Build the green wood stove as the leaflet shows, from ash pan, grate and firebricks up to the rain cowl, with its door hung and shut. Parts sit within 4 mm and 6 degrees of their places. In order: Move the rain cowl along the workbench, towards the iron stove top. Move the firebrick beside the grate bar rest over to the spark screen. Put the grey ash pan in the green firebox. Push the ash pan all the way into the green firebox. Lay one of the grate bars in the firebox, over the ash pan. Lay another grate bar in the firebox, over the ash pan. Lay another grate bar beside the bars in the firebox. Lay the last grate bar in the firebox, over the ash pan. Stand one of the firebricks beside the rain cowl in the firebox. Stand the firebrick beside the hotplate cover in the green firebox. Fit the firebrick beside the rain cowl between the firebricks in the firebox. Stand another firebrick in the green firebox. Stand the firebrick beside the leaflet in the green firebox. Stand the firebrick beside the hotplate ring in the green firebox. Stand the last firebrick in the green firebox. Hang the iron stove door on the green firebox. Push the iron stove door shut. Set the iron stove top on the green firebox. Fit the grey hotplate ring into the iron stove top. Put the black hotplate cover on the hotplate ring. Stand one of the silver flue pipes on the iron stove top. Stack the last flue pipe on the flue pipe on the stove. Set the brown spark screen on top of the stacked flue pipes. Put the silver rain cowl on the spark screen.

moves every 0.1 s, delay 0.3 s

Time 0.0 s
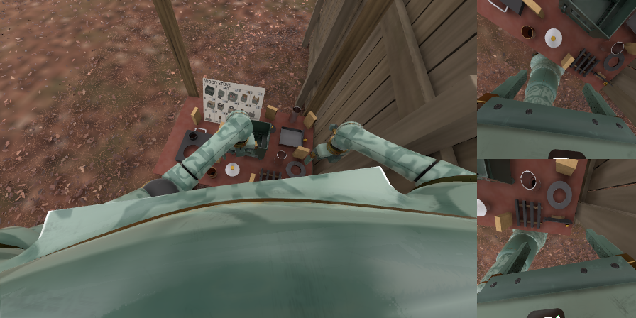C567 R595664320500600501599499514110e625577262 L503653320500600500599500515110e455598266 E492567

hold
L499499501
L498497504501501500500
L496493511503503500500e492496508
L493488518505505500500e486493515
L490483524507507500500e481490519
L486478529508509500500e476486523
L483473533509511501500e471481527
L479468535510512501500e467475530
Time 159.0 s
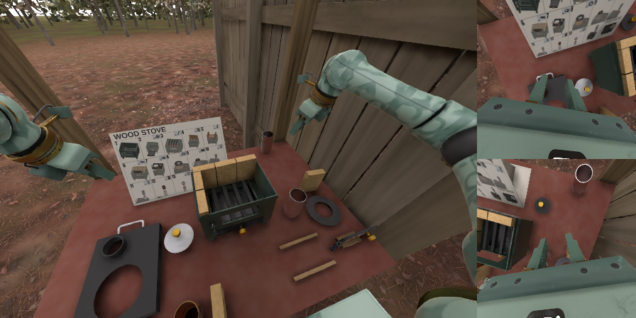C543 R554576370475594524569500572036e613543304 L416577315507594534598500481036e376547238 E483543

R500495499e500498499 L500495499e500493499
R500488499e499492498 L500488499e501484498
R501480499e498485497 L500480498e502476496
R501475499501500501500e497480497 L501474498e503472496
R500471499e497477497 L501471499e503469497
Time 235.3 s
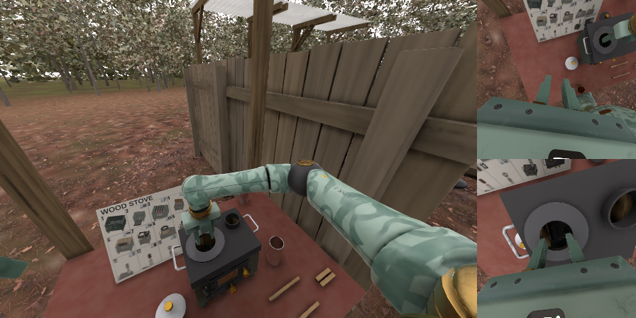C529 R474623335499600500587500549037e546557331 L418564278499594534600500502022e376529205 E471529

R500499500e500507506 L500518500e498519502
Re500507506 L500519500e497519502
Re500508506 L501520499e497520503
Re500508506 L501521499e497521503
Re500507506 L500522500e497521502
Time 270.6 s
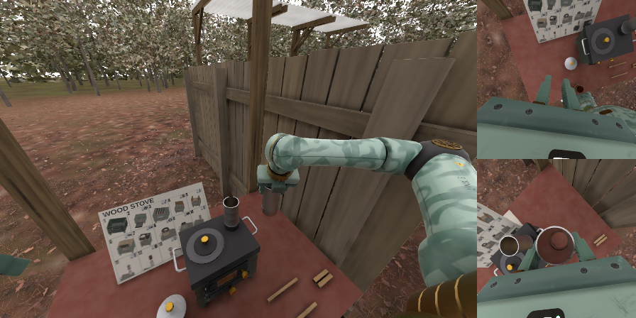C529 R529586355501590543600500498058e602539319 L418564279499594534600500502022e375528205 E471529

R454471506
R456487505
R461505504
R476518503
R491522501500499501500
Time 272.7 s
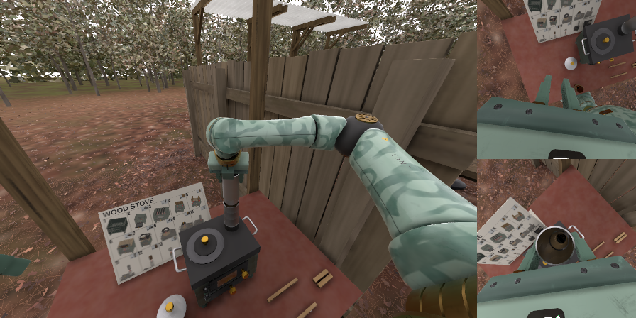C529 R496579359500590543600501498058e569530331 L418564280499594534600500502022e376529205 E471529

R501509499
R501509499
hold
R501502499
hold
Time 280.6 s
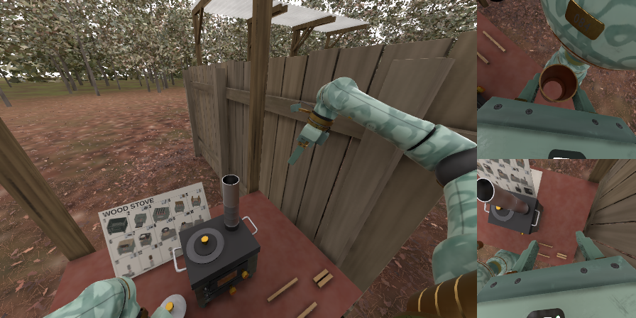C529 R551563370471594519554500584074e613539310 L477627260562571467453501412057e391580230 E471529

L510460540500482500500
L511465542500481499500
L511468542500481499500
L510469542501481500500
L509469542501480500500
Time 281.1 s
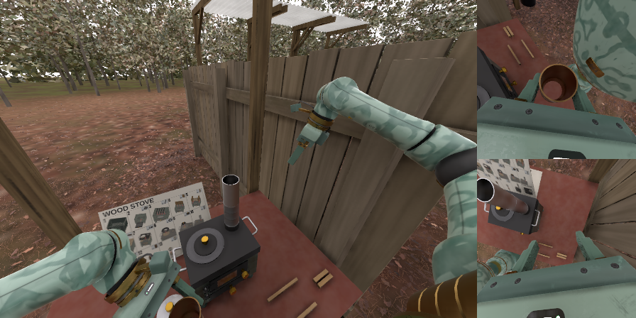C529 R551563370471594519554500584074e613539310 L482603278568571484478499403057e390568239 E471529

L510469543501480500500
L509469543500480500500
L509469543500480500500
L508469543501480499500
L508470543501481500500
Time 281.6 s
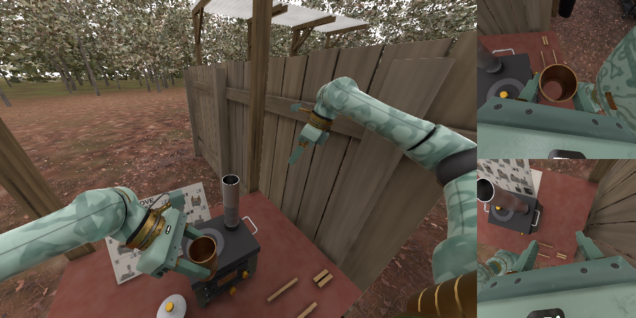C529 R551563370471594519554500584074e613539310 L487587301570571509513500401057e394557248 E471529

L508470542501480500500
L508470542501480500500e522468516
L508469542501480500500e523469514
L507469542501480500500e527470514
L507469542501480500500e530471513
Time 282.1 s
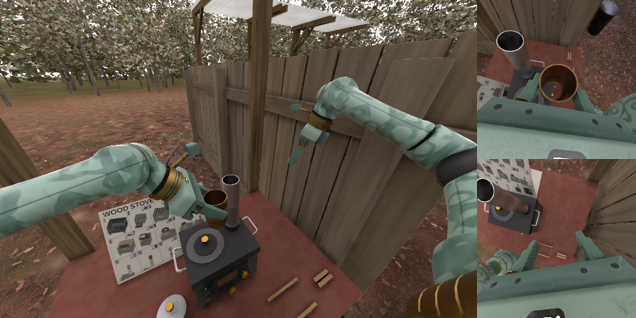C529 R551563370471594519554500584074e613539310 L491571323562571533547499412057e403543257 E471529

L506470542501480500500e534472512
L506474541501481500500e537475511
L505489538501482500500
L504506534501483500500
L502519522501489501500
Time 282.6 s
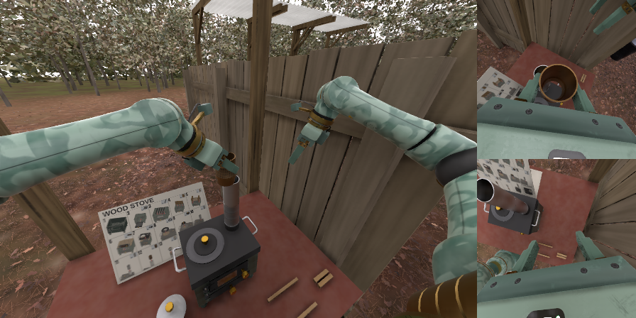C529 R551562370471594519554500584074e613539310 L495555346547571552575499434057e419527265 E471529

L500522509501496501500
L498515501
hold
L499500499
hold
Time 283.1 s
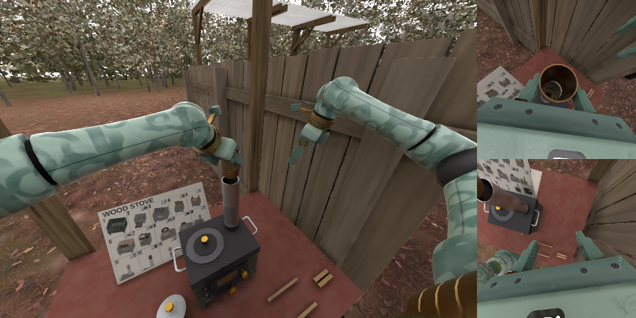C529 R551563370471594519554500584074e612539310 L497561358536571561586500449057e431526269 E471529

L500500500
R500499499 L499504500500499500500
L499509501500498500500
L499511501
L499511500
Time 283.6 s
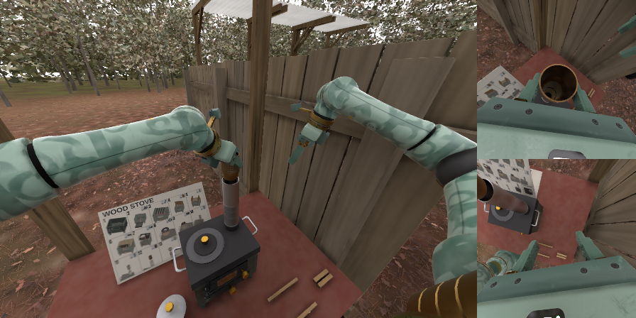C529 R551563370471594519554500584074e612539310 L497562358536571561586500449057e431527269 E471529

L500510499
L500510499
L500510499
L499509499
L499505499
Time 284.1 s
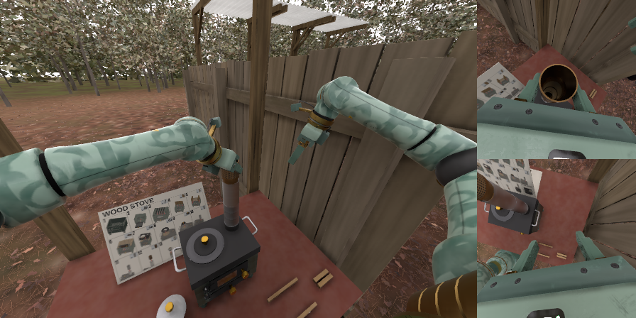C529 R551563370471594519554500584074e613539310 L497568359535571561587500451057e431530270 E471529

hold
hold
hold
L500501499500500501517
L500500499
L500500499500500500500
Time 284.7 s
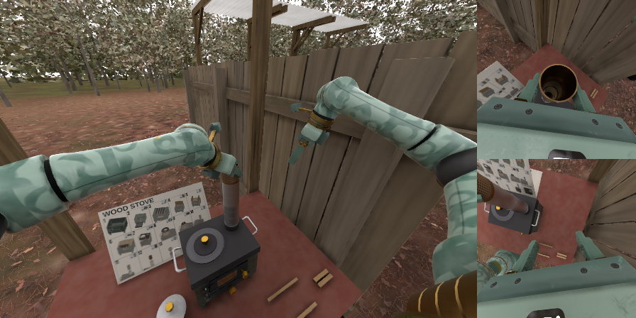C529 R551563370471594519554500584074e613539310 L497571359535571562587500451057e430532270 E471529

R498500498
R491504493500501500500
R481509487500503500497 L500497500
R469515481500504501500 L500488500
R461519475500505501500 L500476499
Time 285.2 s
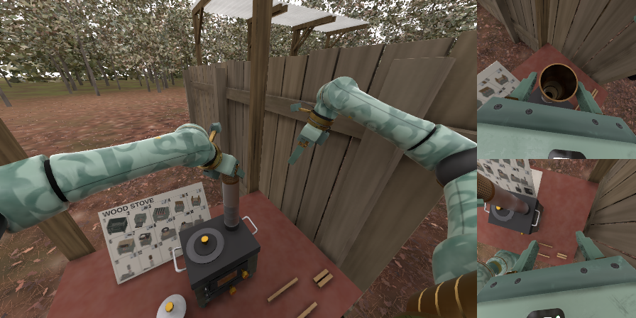C529 R551563370471594519554500584074e613539310 L497571358535571562587500451074e430532270 E471529

R458521472501505501500 L500465499
R457521471501506501496 L498459498e504477496
R457521471501506501500 L488461493498498500500
R457521472501506501500 L474468486497496501500
R456521472501505501500 L462479480496494501500
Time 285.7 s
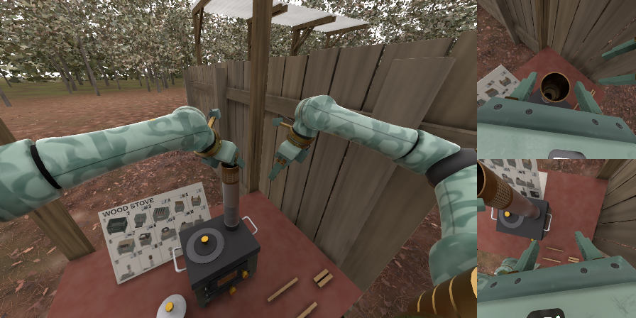C529 R533572358472593522561499579067e610540313 L497560359535571562587500451074e431528270 E471529

R456521472500505501496 L454487476495494501500
R457521472500506501500 L451492474494493502500
R457521472501506501500e460501522 L451493473493493502500
R457521472501505501500e455501520 L452492473493493502500e470486474
R458521473501505501495e450503517 L451493473493493502500
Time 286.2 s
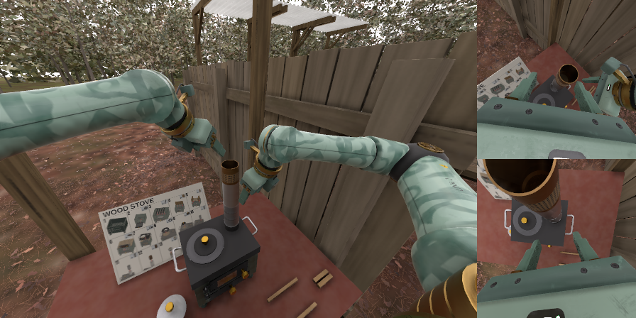C529 R509584344473593527569499572063e598542322 L480548349529575560591498459074e421517263 E471529

R457521472501506502500 L451492473494493502500
R458522472501506502500 L451493473494493502500
R457521472501506501500 L450493473493493502500
R457521473501506501496 L451493473493493502500
R457521473501506501500 L451493473493493502500
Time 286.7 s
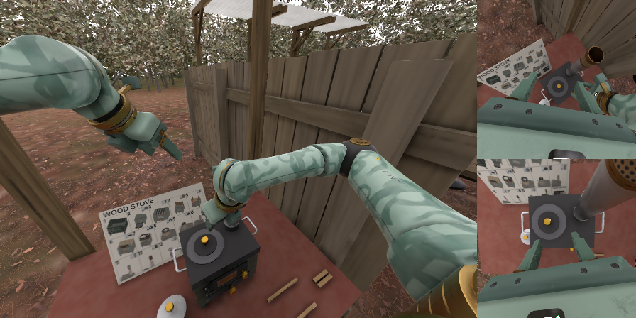C529 R486597329475592531577499564058e572544332 L454544335519582555596498471074e404511249 E471529

R458521473500505501500 L451492473493492502500
R458521473501505501500 L451492473494492502500
R459523473501506501496 L451492473494493502500
R464525477501505501500 L451493472493493502500
R472528482500504501500 L451492472493493502500
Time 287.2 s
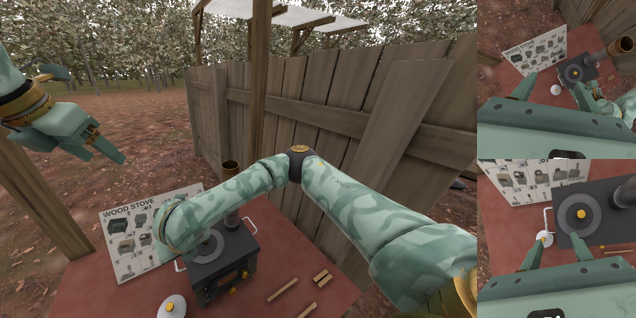C529 R463608314478591535583499555054e541548332 L429540321510588547599498484074e393509234 E471529

R483531488 L453493473493493502500
R491532494500501501500 L455493475494493502500
R497534498 L464494480495494502500
R499534500 L474496485496495501500
R501534500 L487498492
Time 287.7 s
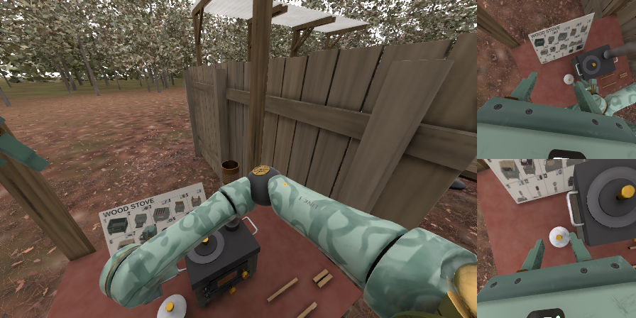C529 R448623304480591537587499549050e519557323 L404536306502593538600499497074e387508221 E471529

R502534500 L496499498
R502534500
R501533501
R501529500
R501524500 L500500499
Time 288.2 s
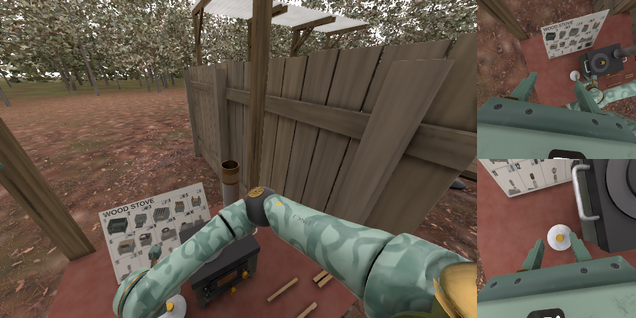C529 R448640304480590537587500549050e518569319 L394534301500594534600500502074e385508216 E471529

R501514500
hold
hold
hold
R500506500
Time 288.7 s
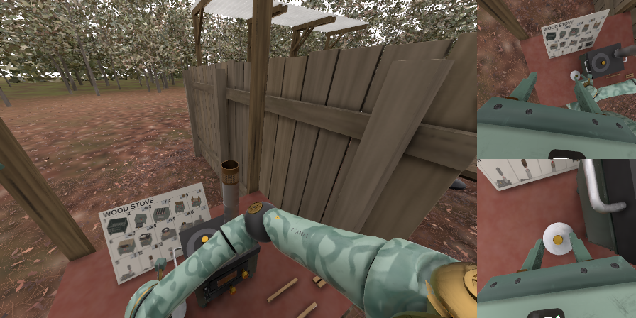C529 R448654304480590537587500549050e519578315 L394534301499594534600500502074e385508216 E471529

R500514500500500501500
R500519499
R500519499
R500518499e497508495
R500514500 Le502497499
R500507500
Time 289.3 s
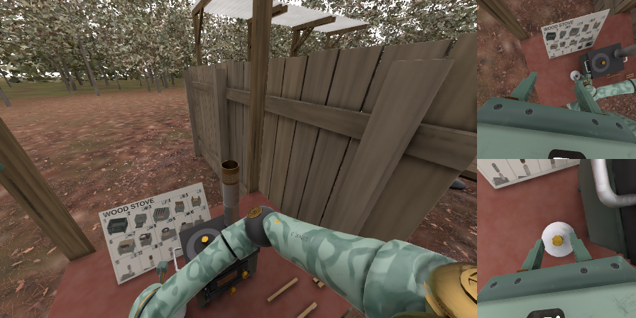C529 R448659304479590537587500549050e519581313 L394534301499594534600500502074e385508216 E471529

R501502500
R501500499
R500499500500500500460
R500499500500500500460
R500499500500500500460
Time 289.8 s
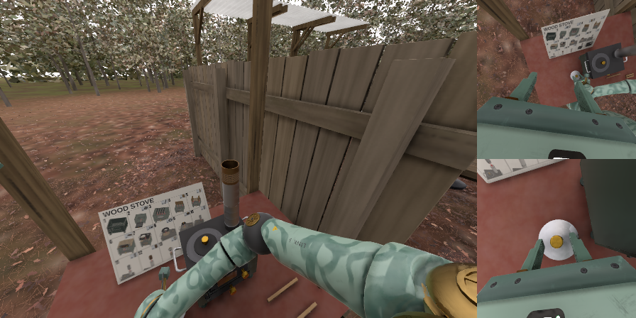C529 R448665304479590537587500549050e518583311 L394534301499594534600500502074e386507215 E471529

R500500499500500500490
R500500499500500500490
R500500499500500500490
hold
hold
hold
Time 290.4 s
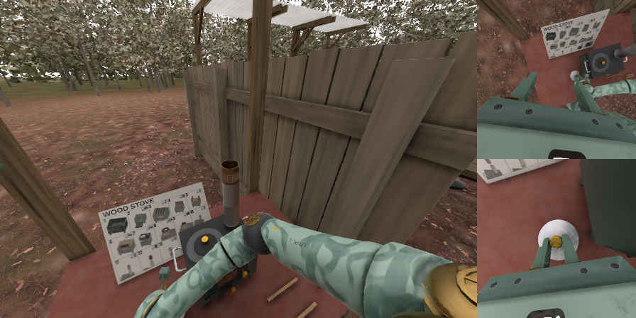C529 R448665304479590538587500549023e518583311 L394534301499594534600500502074e386507215 E471529

hold
R500489500
R500476500
R496463503
R492454504e496475512
R489448505e493469512
R487446505e492468510
R486444505e492468507
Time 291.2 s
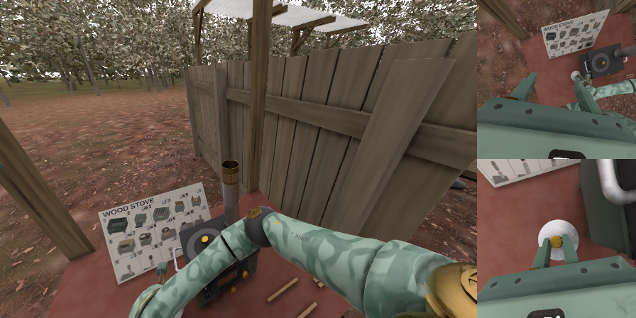C529 R448658304479590537587500549023e519579314 L394534301499594534600500502074e386507215 E471529

R486444505e492467505
R486444506e491466504
R487444506
R490443508
R495443511501501500500
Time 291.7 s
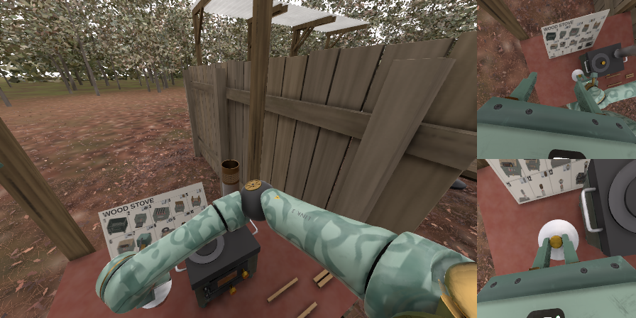C529 R441628306479590537587501549023e515563319 L394534301499594534600500502074e386507215 E471529

R504445515501502500500
R510446518500503500500
R514448520500504500500
R517449521501504500500
R518449521501504500500
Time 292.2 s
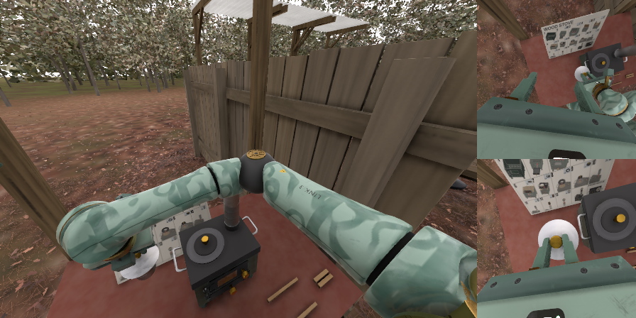C529 R437599311479590538588500548023e514544321 L394533300499594534600500502074e386507215 E471529

R517448521500504500500
R517448521500504500500e517473501
R518448522500504500500
R520450522501505500500
R523452523501506500500
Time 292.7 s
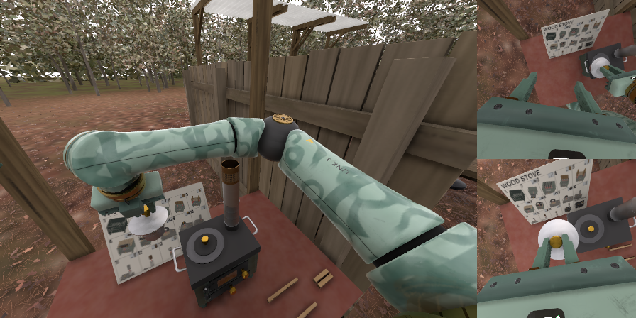C529 R446572321482590538591501542023e524526324 L394533300499594534600500502074e386507215 E471529

R529455523501507500500
R535459524500509500500
R538463525500510500500
R540464525500511500500e528482497
R540464525500511500500e526484496
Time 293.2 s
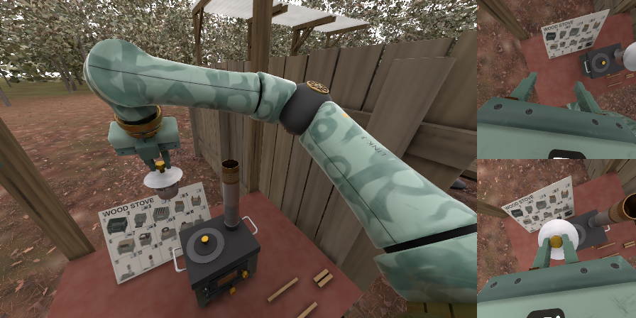C529 R457547333485590540594500534023e535512323 L394533300499594534600500502074e386507215 E471529

R540464525501511500500e524484494
R540465525501511499500
R540467524500511499500
R540479524500510500500
R537496522501509500500
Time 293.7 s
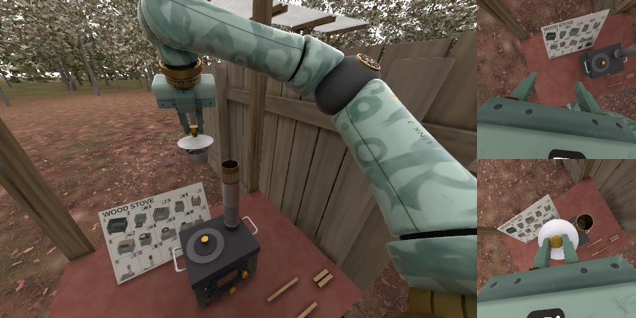C529 R477528346493590542599501516023e550503322 L394534301499594534600500502074e386507215 E471529

R524522514501507500500
R510541505e515524514
R502541500
R500530499
R500515498
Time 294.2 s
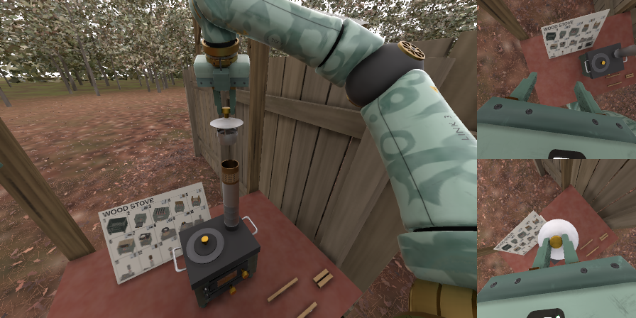C529 R495524357500590543600501499023e561501321 L394533301499594534600500502074e385507215 E471529

hold
hold
hold
R501501499498500500500
R502504498496499501500
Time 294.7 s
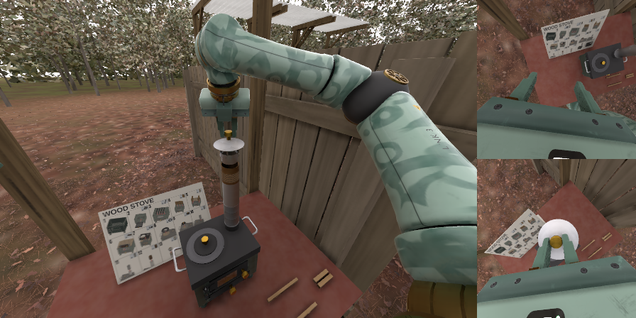C529 R496537358500590543600500499023e564509325 L394533301499594534600500502074e386507215 E471529

R502508498
R501509498499500500500
R500510499
R500510499
R500510499
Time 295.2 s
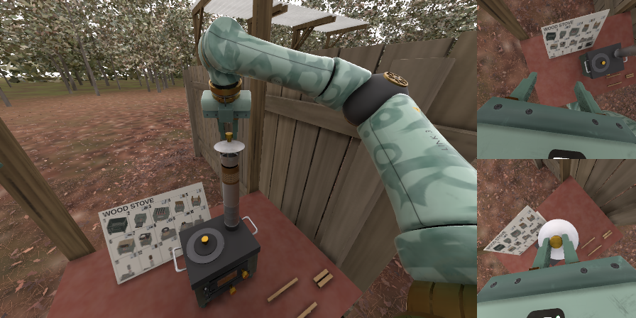C529 R496540357499592540600501499023e565511326 L394534301499594534600500502074e386507215 E471529

R501508499
R501505499
hold
hold
R500500499499500500500
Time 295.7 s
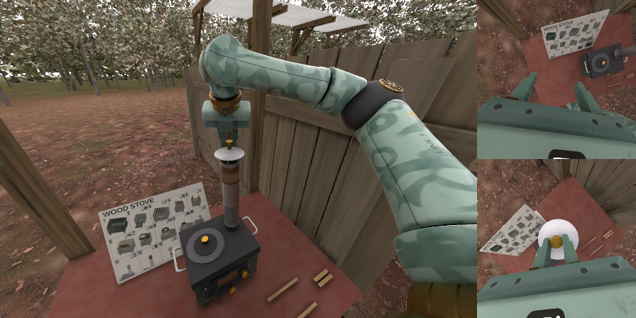C529 R496545357500592539600501499023e566513327 L394534301499594534600500502074e386507215 E471529

hold
hold
R500500499500500500517
R500498499
R500488500
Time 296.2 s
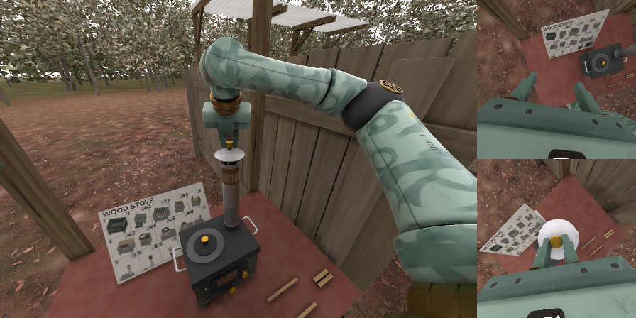C529 R496546357499592539600501499023e566513327 L394534301499594534600500502074e386507215 E471529

R503478499500500500505
R516477490
R531483480500500500506
R543488475
R547492473500500500506e544500486
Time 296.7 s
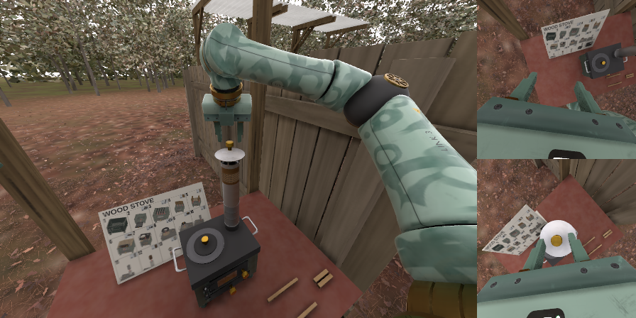C529 R497540357499592539600501499045e566511326 L394534301499594534600500502074e386507215 E471529

R546494472
R543495473499500500503
R535496478
R526497484
R513499491
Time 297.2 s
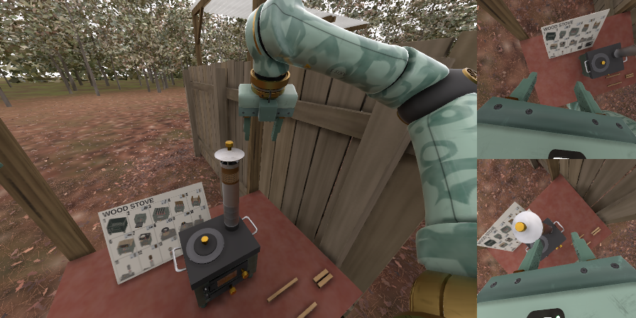C529 R517535345499592540600502500057e586509319 L394533301499594534600500502074e386507215 E471529

R504500497
hold
hold
hold
hold
